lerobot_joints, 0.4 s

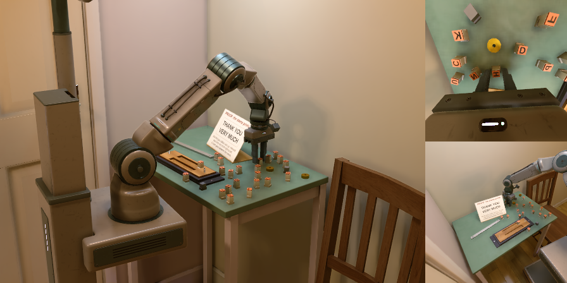R joints 3 49 36 85 -32 57 -60, 613 193 27, 0 -1 -100, -98 -21 0, 28. Torso joints 449. Base. Camera -496 -1549 843, 44 83 -34, 88 -47 0
{"j1.pos": 3.2, "j2.pos": 48.8, "j3.pos": 35.9, "j4.pos": 85.2, "j5.pos": -32.4, "j6.pos": 56.7, "j7.pos": -60.4, "grip.pos": 26, "t1.pos": 449.5, "forward.pos": 0.0, "left.pos": 0.0, "turn_left.pos": 0.0}

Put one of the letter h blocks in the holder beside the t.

{"j1.pos": 3.2, "j2.pos": 48.8, "j3.pos": 35.9, "j4.pos": 85.1, "j5.pos": -32.4, "j6.pos": 56.7, "j7.pos": -60.4, "grip.pos": 11, "t1.pos": 449.5, "forward.pos": 0.0, "left.pos": 0.0, "turn_left.pos": 0.0}
